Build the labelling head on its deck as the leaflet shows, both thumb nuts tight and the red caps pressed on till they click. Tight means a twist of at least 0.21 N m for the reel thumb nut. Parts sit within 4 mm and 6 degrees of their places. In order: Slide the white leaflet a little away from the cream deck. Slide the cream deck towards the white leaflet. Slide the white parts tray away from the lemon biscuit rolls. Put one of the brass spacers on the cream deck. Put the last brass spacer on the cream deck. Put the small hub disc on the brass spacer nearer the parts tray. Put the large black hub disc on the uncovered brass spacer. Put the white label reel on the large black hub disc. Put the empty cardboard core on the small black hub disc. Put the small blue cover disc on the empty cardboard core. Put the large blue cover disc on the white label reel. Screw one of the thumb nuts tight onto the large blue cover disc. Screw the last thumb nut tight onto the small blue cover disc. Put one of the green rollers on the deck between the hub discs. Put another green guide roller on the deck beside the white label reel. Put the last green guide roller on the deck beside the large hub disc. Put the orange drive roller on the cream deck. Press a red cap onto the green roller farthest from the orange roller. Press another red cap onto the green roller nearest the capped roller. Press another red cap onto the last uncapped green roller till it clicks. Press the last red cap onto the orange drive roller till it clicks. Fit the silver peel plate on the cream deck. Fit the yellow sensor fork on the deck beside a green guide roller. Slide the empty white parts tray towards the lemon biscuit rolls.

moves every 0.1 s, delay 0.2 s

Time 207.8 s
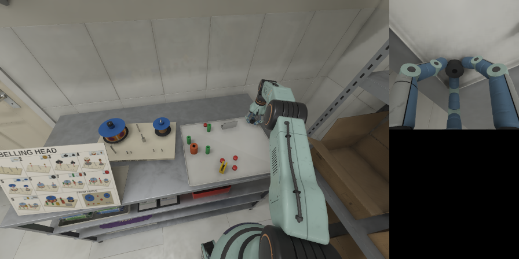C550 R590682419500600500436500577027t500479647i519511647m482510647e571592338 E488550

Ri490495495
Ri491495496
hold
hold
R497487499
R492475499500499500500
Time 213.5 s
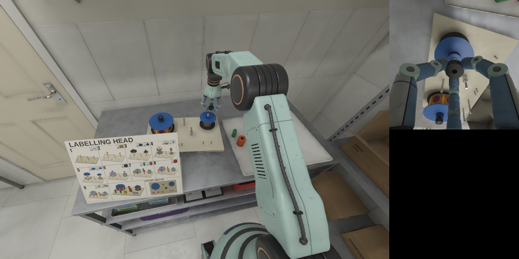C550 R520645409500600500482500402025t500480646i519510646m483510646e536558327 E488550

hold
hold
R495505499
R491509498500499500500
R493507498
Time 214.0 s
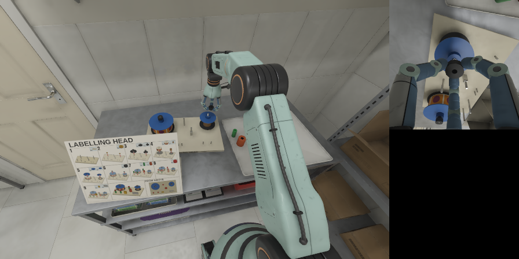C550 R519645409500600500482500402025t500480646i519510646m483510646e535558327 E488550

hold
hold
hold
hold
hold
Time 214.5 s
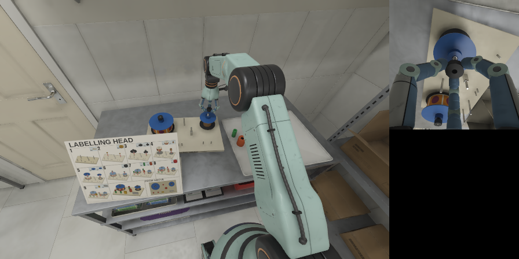C550 R517648408500600500483500402025t500480646i519510646m483510646e534558327 E488550

R499502499
R498504499
R498505499
R499505500
R499505500
R499505500
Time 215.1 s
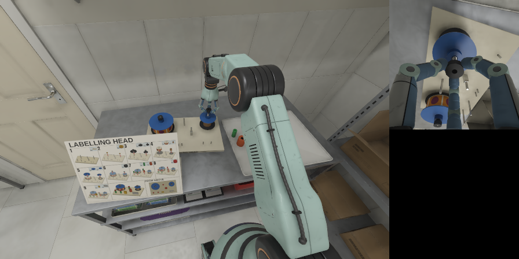C550 R516649408500600500483500402025t500480646i519510646m483510646e534559327 E488550

R499505500
R500505500
R500505500
R500505500
R500505500
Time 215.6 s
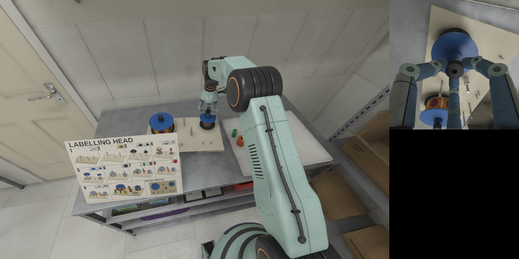C550 R516652408500600500483500402025t500480646i519510646m483510646e533560328 E488550

R500505500
R500505500
R500505500i489496496m509494496
hold
R500500500
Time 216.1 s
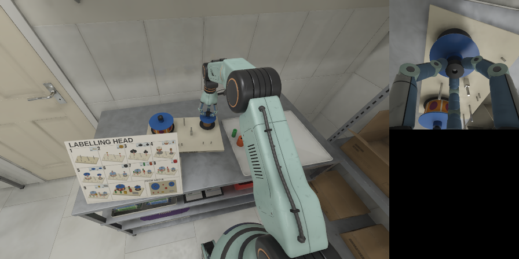C550 R516655408500600500483500402025t500480646i519511646m483510646e533561329 E488550

hold
hold
hold
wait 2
R500501501500522500500t501508497i488494495m512494495
R501501501500545500500t501509496i487493494m513494494
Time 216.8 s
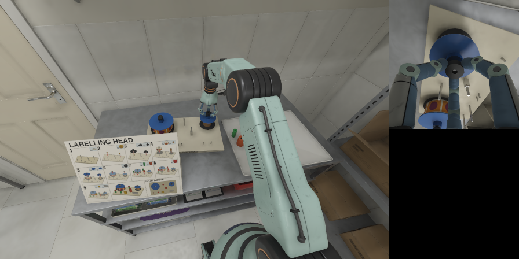C550 R516654408500600500483500402025t500480646i519511646m483510646e533561328 E488550

R501501501500553500500m513493494
R501501501500553500500
R501500501500554500500
R501500500500554500500
R501501500500553500500
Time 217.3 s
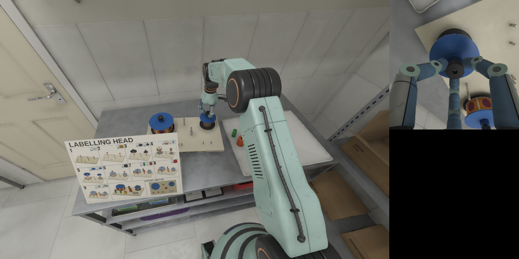C550 R516654408500600500415500447025t500481645i519511646m483510646e533561329 E488550

R501501500500554500500
R501500500500554500500
R501501500500553500500
R501501500500553500500
R501500500500553500500
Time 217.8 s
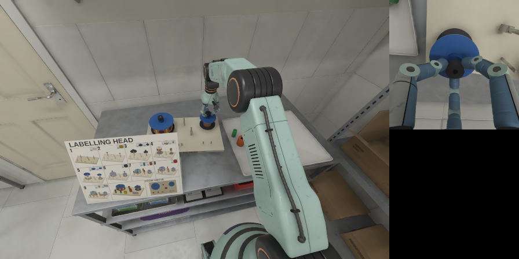C550 R517655408499600500410499544025t500481645i519510646m483510646e534560328 E488550

R501500500500554500500
R500501500500554500500
R500501500500554500500
R500500500500554500500
R500500500500554500500
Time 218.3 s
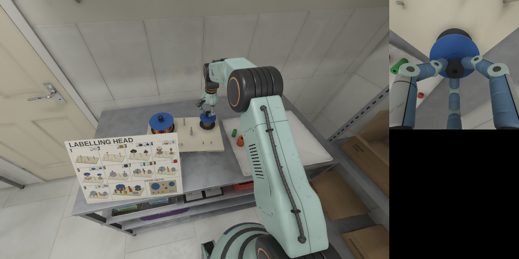C550 R517655407500600500489500599024t500480645i519510646m483510646e534560328 E488550

R500501500500553500500t501509496i485495493m511493494
R500501500500554500500
R500500500500553500500
R500500500500553500500
R500501500501553500500t501509496i487494494m512493494
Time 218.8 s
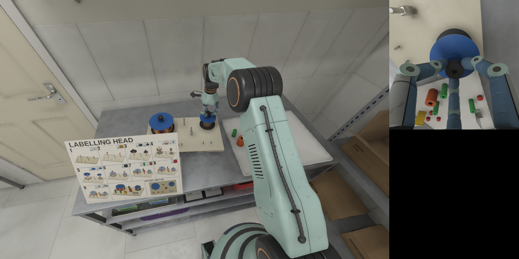C550 R517655407500600500579500561024t500480646i518511646m483509646e533560328 E488550

R500501500501554500500
R500500500500554500500
R500500500500554500500
R500500500500554500500t501507497i490496496m510495496
R500500501500554500500t500502499i497498499m503498499
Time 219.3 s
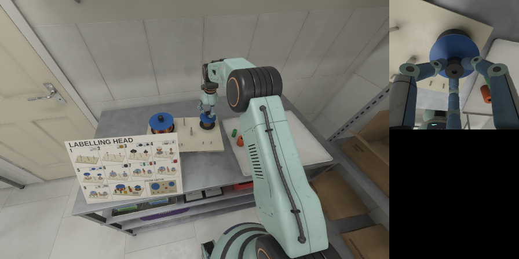C550 R516655407500600500594500466024t500480646i518510645m483509646e533560328 E488550

R500501501500546500500t500499500i501501500m499501500
R500501500500508500500t500497500i503502500m498501500
R500501499500468500500
R500501499500448500500
R500500500500445500500t500499500m497502500
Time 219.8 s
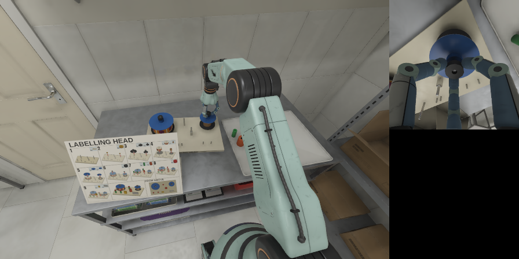C550 R516655407500600500562500422029t500478646i520512646m481510647e533560328 E488550

R501500500500445500500t500499501
R501500500500445500500t500498501i500500501
R501500500500445500500i501500501
R501500500500445500500
R501500500500444500500
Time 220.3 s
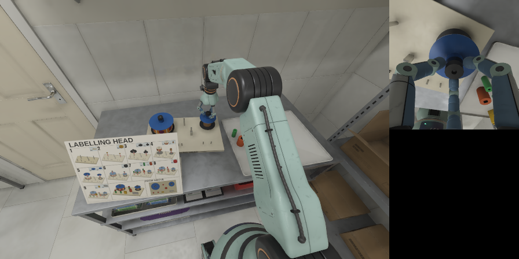C550 R517655407500600500597500524034t500475647i522513646m478512647e533560328 E488550

R501500501500444500500
R500500501500445500500
R500500500500446500500
R500500500499445500500
R500500501499445500500
